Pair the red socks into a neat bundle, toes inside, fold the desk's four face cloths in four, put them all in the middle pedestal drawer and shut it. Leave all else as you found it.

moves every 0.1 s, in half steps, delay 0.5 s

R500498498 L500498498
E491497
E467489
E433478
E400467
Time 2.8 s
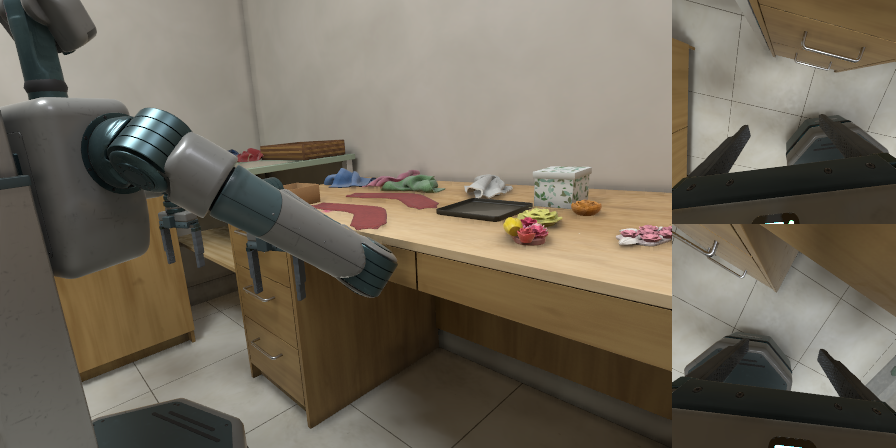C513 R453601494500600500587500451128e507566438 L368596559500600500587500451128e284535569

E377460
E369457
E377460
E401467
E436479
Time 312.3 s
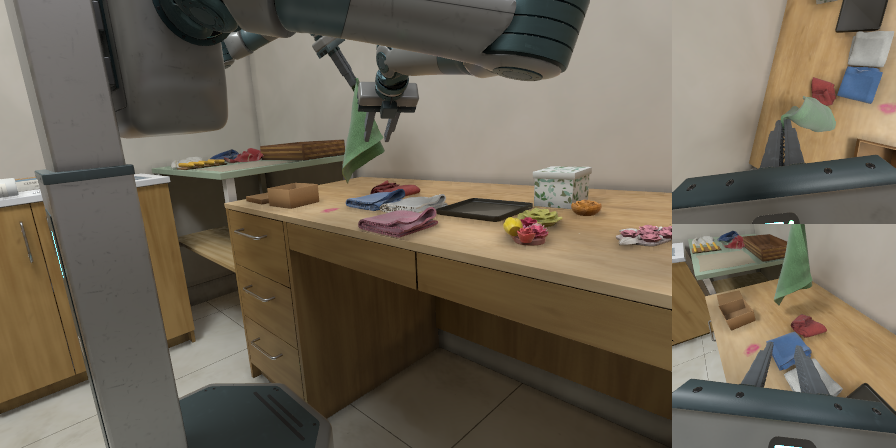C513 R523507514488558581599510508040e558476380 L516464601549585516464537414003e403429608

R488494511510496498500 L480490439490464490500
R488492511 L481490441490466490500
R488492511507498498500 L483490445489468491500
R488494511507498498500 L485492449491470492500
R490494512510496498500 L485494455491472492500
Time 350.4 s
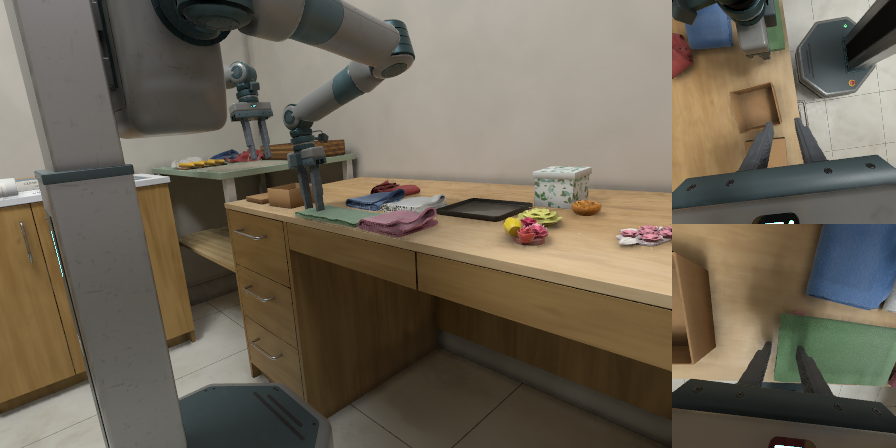C513 R478556537508599490562487423046e531459489 L437517576513598484422500438040e345449603

R507500488494500495494
hold
R504502493497500497494
hold
R501502496500500500494
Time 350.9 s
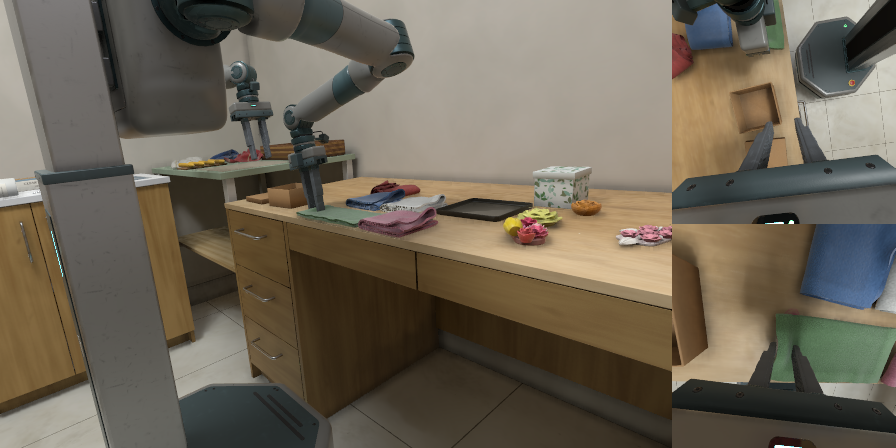C513 R480556535511598486562482423029e530458490 L437517576513598484422500438040e345449603

hold
R503502497500500500495
hold
hold
hold
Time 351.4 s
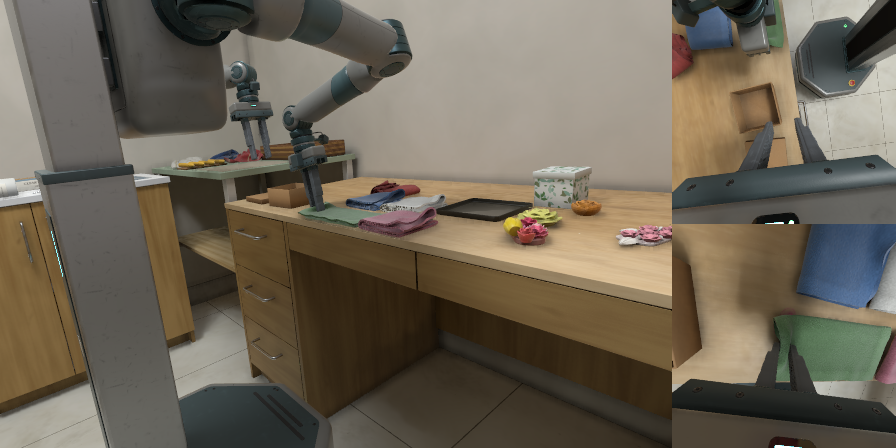C513 R481556534513598484561479424014e530458490 L437517576513598484422500438040e345449603

R500502497500500500496
hold
hold
R500496497
R501490496503500500500
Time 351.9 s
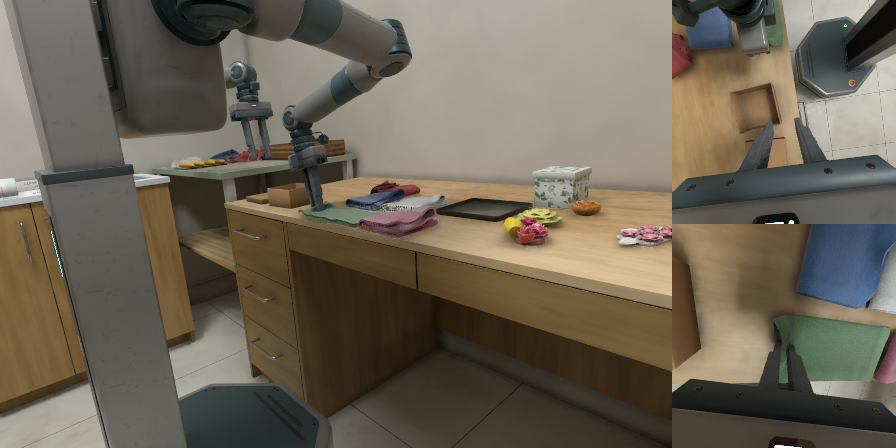C513 R481556534513598483561479424012e529458491 L437517576513598484422500438040e345449603

R501482496
R504472495504500501504
R506462492505500504500
R507456488508500506500
R511450483511500509500
R516446477514500511500
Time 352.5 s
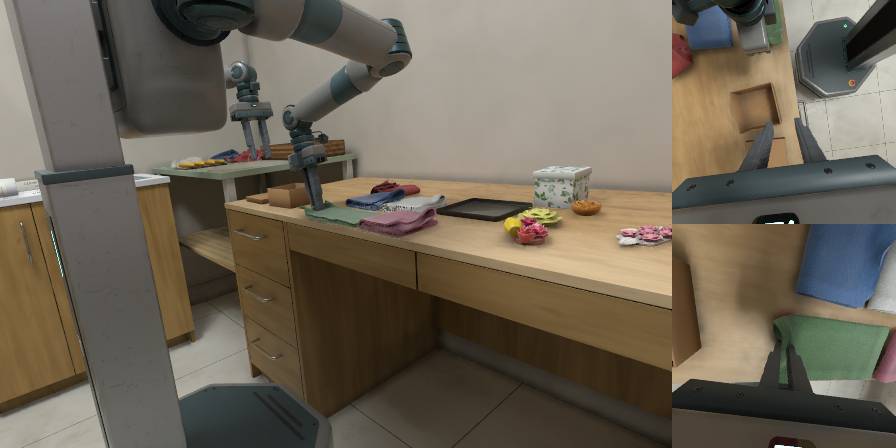C513 R481555534513598484561479424011e530457490 L437517576513598484422500438040e345449603

R521446471517500514500
R526448465517500517500
R534452458517500517500e572474412
R538458454517500517500 Le502496501
R539466449519500515500
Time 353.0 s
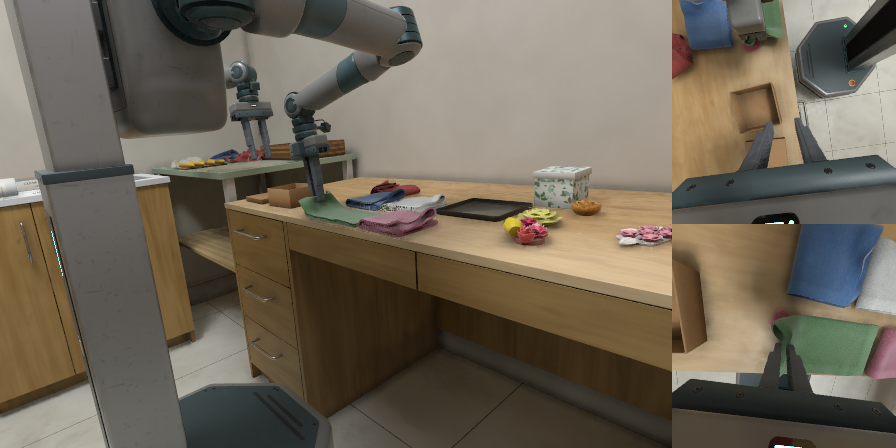C513 R483546531509599490562487423011e537452484 L437517576513598484422500438040e345449603

R540472448519500515500
R542482446520500516500
R543488445522500518500
R547498443522500518500
R548508441523500519500
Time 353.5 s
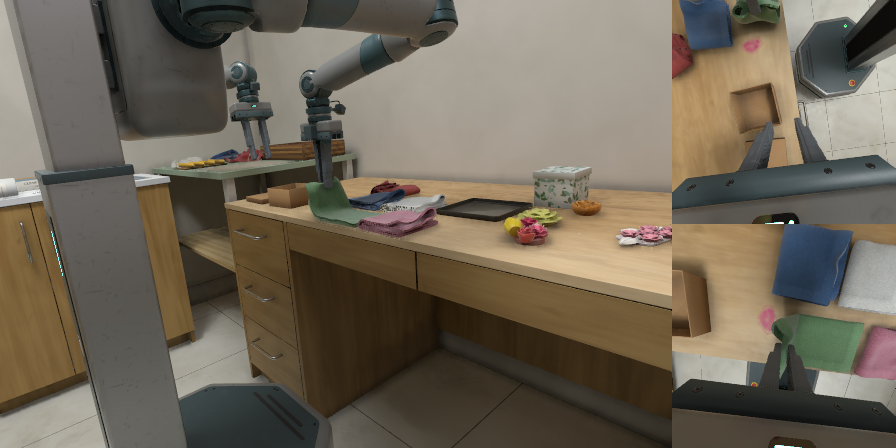C513 R490536523498600504563504422011e552446465 L437517576513598484422500438040e345449603

R547518440523500519500
R546526444523500519500
R540530448520500516500
R535532457519500515500
R529532462515500513500
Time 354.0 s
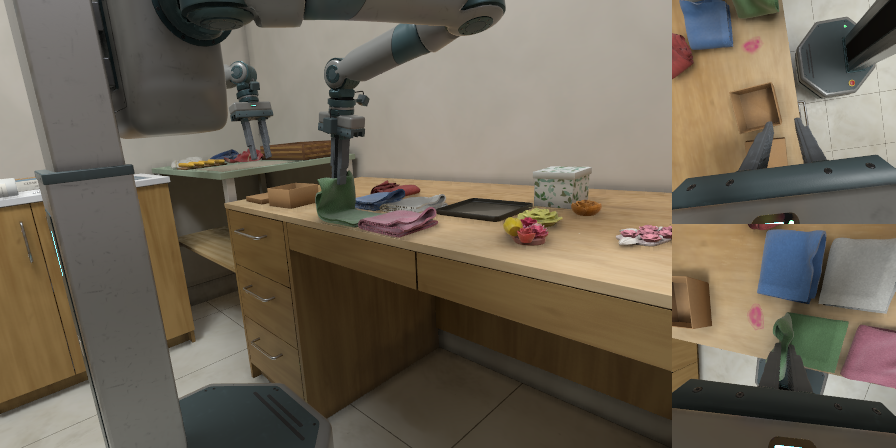C513 R499535512485597519561524425012e564450437 L437517576513598484422500438040e345448603

R525534466514500511500
R523536472514500511500
R519536477512502510500e493518442
R513526485e495512465
hold
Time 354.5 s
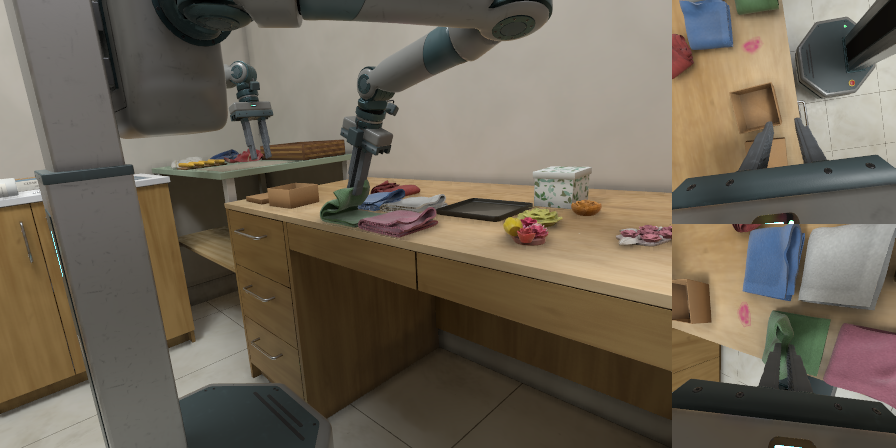C513 R508541502474591533557542430012e566459408 L437517576513598484422500438040e345448603

hold
R500500497
hold
hold
R501506493
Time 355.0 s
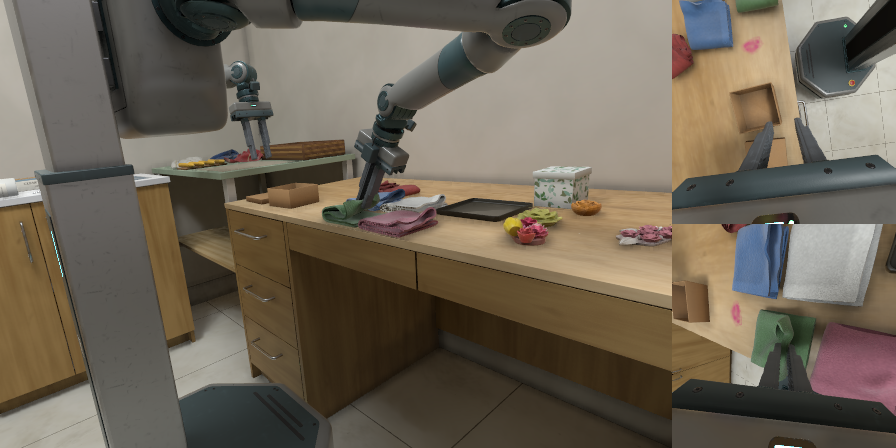C513 R511547498469586540554550433012e565463397 L437517576513598484422500438040e345448603

R502512491500498500500
R505516488
R505516488
R503510490
hold
hold
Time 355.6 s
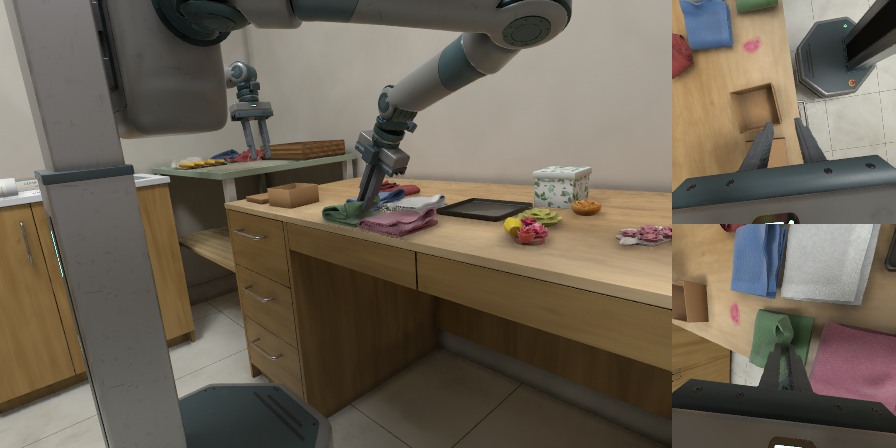C513 R511548497469586539554550433012e565463396 L437517576513598484422500438040e345448603

hold
hold
hold
hold
hold
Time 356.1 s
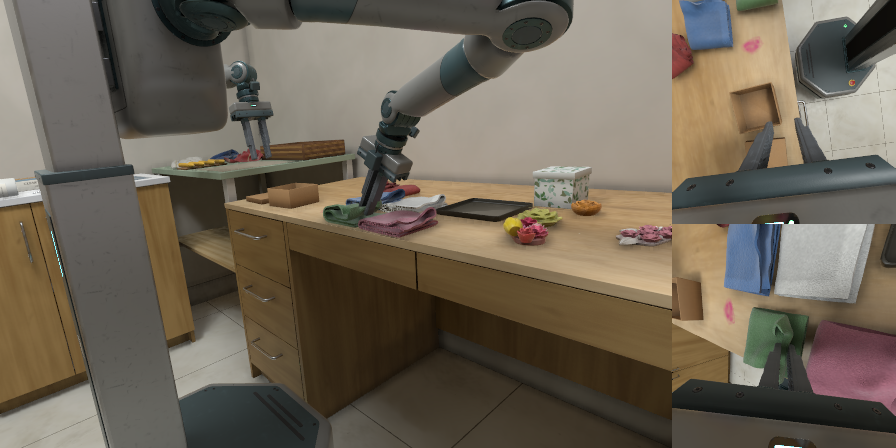C513 R512551495468586539555550433012e565464395 L437517576513598484422500438040e345448603

hold
R503496497494500495510
R505494494488500490518
R508492491483500486500
R510494485481500485500
R515492479484500485500
R520492472486500486504
R523492469486500489500
R525490466486500489500
R524484468488500490500
R524476468489500491500
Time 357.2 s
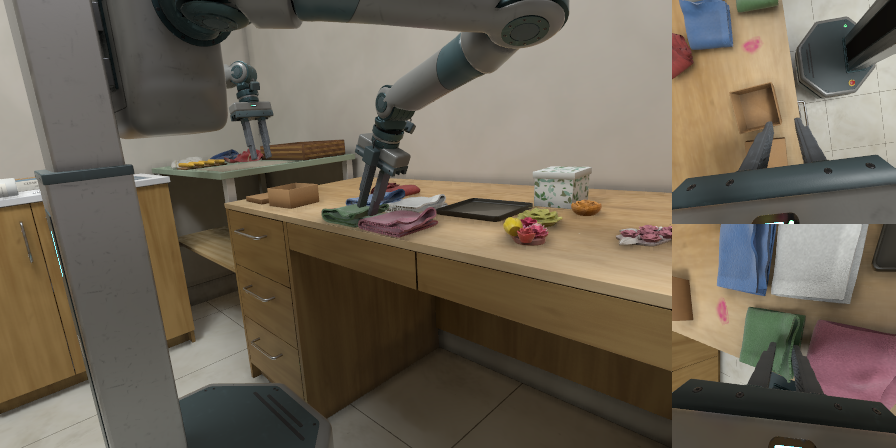C513 R514550494475592530558539429030e566461401 L437517576513598484422500438040e345448603

R523466469489500491500e505460494
R523458469491500492497
R524452473491498492500
R529448477491494492495
R537444484491490492500
